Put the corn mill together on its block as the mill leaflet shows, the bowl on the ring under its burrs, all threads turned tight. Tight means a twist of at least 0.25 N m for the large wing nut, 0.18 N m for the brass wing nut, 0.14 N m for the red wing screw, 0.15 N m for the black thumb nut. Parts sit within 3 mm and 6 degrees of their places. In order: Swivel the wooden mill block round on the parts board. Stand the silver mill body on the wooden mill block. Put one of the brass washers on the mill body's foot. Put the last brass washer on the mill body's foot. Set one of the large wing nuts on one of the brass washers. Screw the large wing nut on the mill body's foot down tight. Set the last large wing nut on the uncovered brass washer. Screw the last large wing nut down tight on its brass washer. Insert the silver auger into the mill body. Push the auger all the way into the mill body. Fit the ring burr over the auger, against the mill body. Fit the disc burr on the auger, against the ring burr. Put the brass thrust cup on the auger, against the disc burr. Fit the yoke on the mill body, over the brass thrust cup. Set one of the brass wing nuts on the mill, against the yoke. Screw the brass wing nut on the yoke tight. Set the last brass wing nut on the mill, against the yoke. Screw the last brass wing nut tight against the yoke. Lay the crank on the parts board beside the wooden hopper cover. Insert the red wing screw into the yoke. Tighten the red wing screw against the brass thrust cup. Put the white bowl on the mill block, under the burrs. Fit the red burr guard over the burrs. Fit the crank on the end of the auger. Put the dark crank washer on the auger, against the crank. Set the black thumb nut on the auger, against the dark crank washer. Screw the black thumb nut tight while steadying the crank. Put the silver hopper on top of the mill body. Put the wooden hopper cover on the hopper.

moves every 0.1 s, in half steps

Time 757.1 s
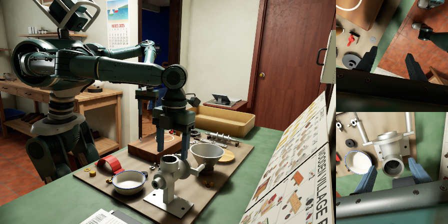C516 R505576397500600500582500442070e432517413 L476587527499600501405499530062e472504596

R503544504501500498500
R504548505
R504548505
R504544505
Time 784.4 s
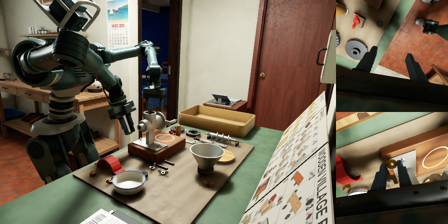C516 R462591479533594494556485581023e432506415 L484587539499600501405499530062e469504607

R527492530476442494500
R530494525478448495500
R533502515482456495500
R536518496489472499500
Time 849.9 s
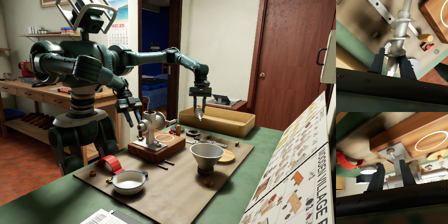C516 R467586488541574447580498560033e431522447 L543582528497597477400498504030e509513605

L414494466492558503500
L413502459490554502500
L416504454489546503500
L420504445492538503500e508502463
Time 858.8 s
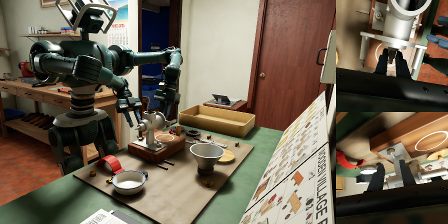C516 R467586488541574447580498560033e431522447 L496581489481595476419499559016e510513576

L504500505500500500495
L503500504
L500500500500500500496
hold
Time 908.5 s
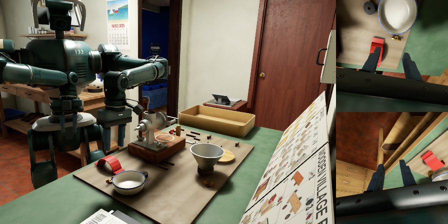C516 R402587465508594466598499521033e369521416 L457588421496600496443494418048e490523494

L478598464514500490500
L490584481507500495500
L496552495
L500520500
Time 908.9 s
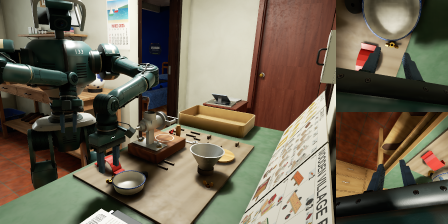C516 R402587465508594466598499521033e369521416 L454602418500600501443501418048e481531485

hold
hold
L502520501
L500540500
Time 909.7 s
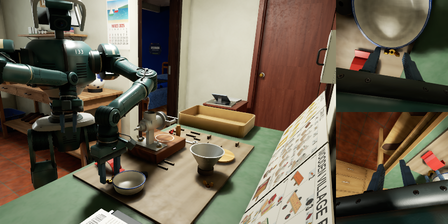C516 R402587465508594466598499521033e369521416 L455612418500600501443501418048e479536485

L499518502
hold
hold
hold
L500498500500500500494
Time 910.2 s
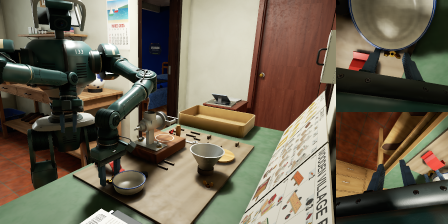C516 R402587465508594466598499521033e369521416 L454613418500600501443501418048e479537485

hold
L500500500500500500494
L500500500500500500494
hold
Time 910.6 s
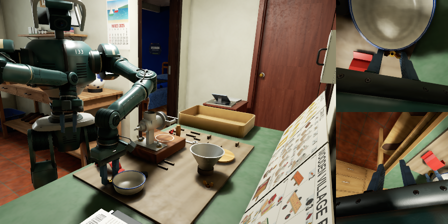C516 R402587465508594466598499521033e369521416 L454613418500600501443501418036e479537485

L500500500500500500494
hold
L500500500500500500494
hold
L500500500500500500494
L500494500
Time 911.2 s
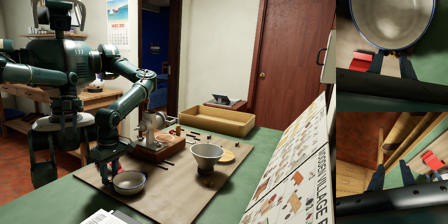C516 R402587465508594466598499521033e369521416 L454613418500600501443501418033e479537485

L501482498
L501472498
L500470500
L499476502
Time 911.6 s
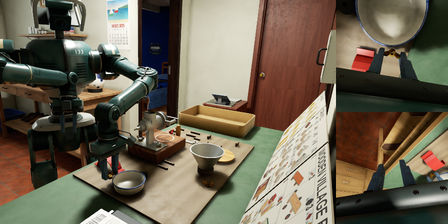C516 R402587465508594466598499521033e369521416 L454608418500600501443501418033e480535485

hold
hold
hold
L509468500497500501500
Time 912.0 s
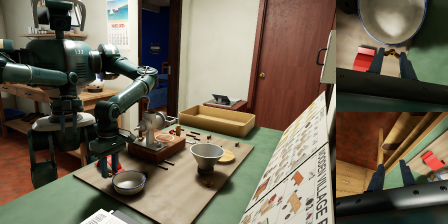C516 R402587465508594466598499521033e369521416 L454607418500600501443501418033e480534485

L525436504494498503500
L558430510486496510500
L586446518479494518500
L602456521473492522500
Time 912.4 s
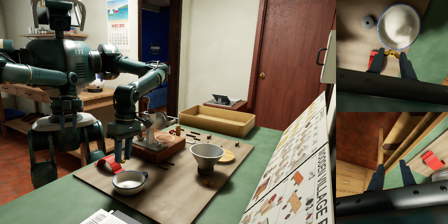C516 R402587465508594466598499521033e369521416 L468594420491599489446486417033e490529495

L604456525472492524500
L601458535469492524500
L597462544468492526500
L593466555466492530500
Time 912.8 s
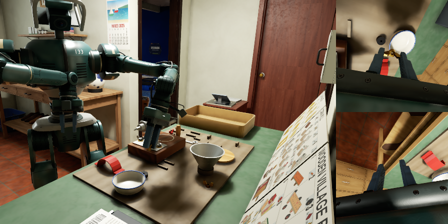C516 R402587465508594466598499521033e369521416 L489585428475591466456458420033e502530518

L587468561465492532500
L582470568465492532500e515510614
L578474575467492533500
L573476585466492534500
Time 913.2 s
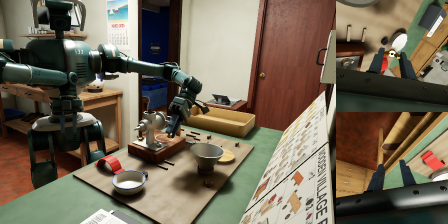C516 R402587465508594466598499521033e369521416 L505579442458572445474432432033e506533541

L565482592465494536500
L557486598465494536500
L548490602466496534500
L538494608466496534500
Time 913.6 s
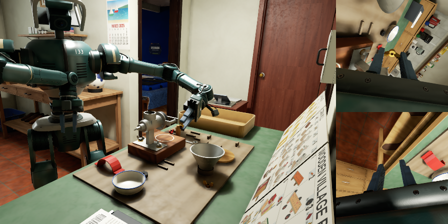C516 R402587465508594466598499521033e369521416 L517576463446544428496414450033e504535560

L528498610468496535500
L518504613469498533500
L509510613470500532500
L498514607474500529500
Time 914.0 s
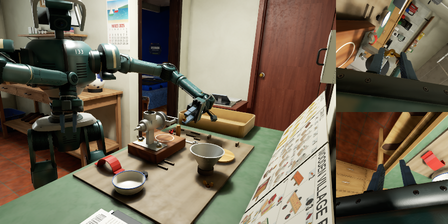C516 R402587465508594466598499521033e369521416 L521577486441515420518407469033e501535570

L490516592477500526500
L477512544484500517500
L469506495493500510500
L474500480
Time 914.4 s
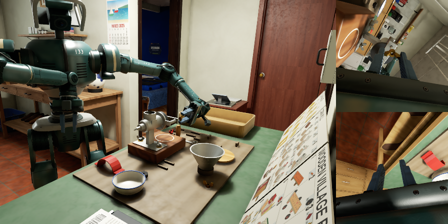C516 R402587465508594466598499521033e369521416 L517579494441501419528407478033e500535573

L489500490
hold
hold
L495502493498500499500
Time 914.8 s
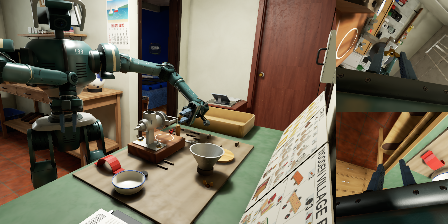C516 R402587465508594466598499521033e369521416 L516579493441501419528407478033e500535574

L490504486
L490502486
L492500489
L495500493
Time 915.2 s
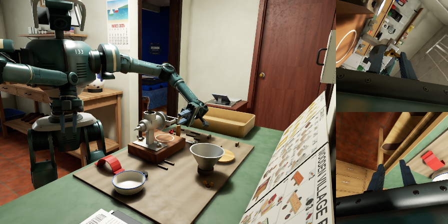C516 R402587465508594466598499521033e369521416 L514580490441500419528406479033e500535573

hold
hold
hold
L497500496
L497498494497500496500
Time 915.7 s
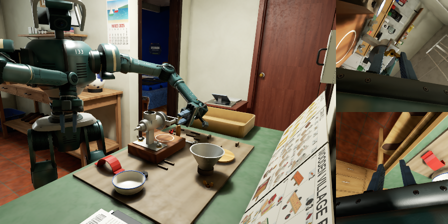C516 R402587465508594466598499521033e369521416 L513580490441500419528406479033e500535573

L497498494483500476500
L499500497468500454500
L501500498458500442500
L501500498456500441500
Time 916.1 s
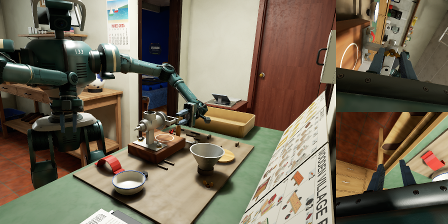C516 R402587465508594466598499521033e369521416 L513580489441501420502400497033e499536573

L503500499456500441500
L503500499459500445500e502498496
L503500499474500464500
L503500499490500486500
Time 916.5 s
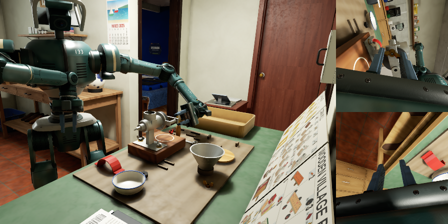C516 R402587465508594466598499521033e369521416 L513580489440501420467409524033e500536573

hold
hold
L503498499500500500513
hold
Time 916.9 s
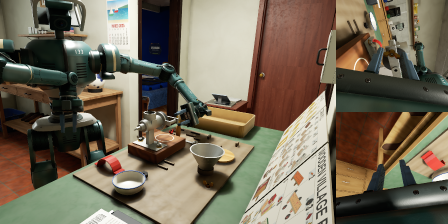C516 R402587465508594466598499521033e369521416 L513580489440501420466409524037e500536573

hold
hold
L500500500
L508498497
L517494493
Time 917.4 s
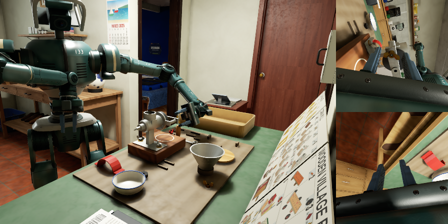C516 R402587465508594466598499521033e369521416 L514579489440501420466409524046e500536573

L518498491
L516506490
L514516491
L508518493
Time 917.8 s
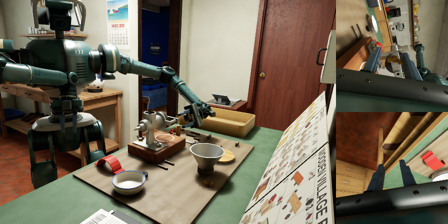C516 R402587465508594466598499521033e369521416 L518581487440501420466409524046e500539569

L494512503498500499500
L481506515496500495500
L474510520495500493500
L471520521496500491500
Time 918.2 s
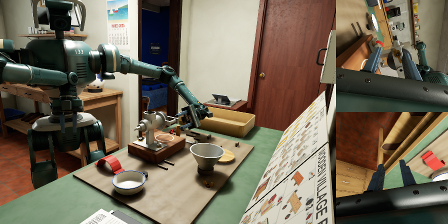C516 R402587465508594466598499521033e369521416 L514583490440501420463411527046e500539571

L481530515495500493500
L495534506493500492500
L507532495493500492500
L518526487496500491500
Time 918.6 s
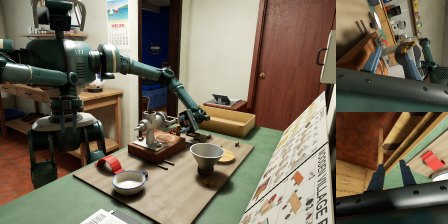C516 R402587465508594466598499521033e369521416 L513589490440500420458414531046e499542570

L528512476495500493500
L534498473495500493500
L534482475495500493500
L529470479495500493500
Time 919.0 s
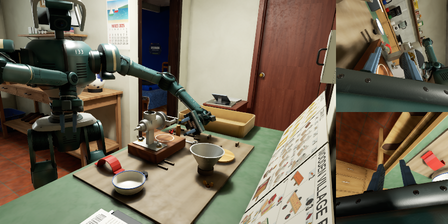C516 R402587465508594466598499521033e369521416 L519588485440500420454418534046e500547564

L518462487495500493500
L505460496495500493500
L492466507495498493500
L482474513495500493500
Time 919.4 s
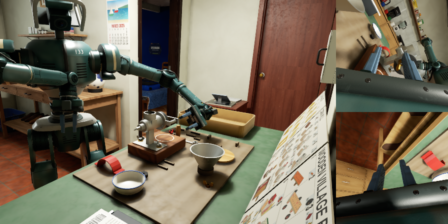C516 R402587465508594466598499521033e369521416 L520581485441501420449422537045e500543566

L474488520495500493500
L468504522495500493500
L471522521495500493500
L476532517494502495500
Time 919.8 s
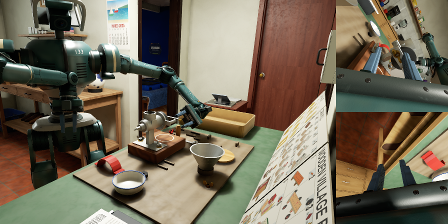C516 R402587465508594466598499521033e369521416 L515582489441501419445427540046e500539571

L486538509495502493500
L500536500495500493500
L514530490495500493500
L523520483495500493500
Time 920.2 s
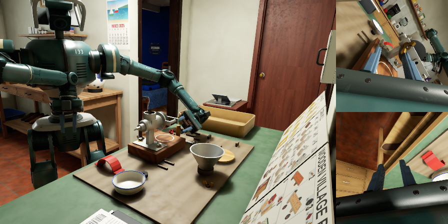C516 R402587465508594466598499521033e369521416 L515589488440500420442431543046e499544569

L532504478496500491500
L533486476495500493500
L529472479493500492500
L523462483495498493500
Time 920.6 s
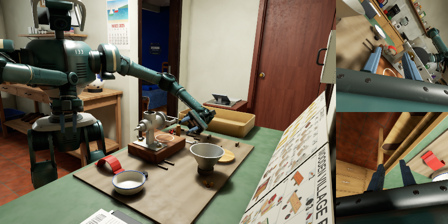C516 R402587465508594466598499521033e369521416 L521586484440501420438437546046e500547563

L511458492495498493500
L497460501495500493500
L486470510495500493500
L476482517495500493500
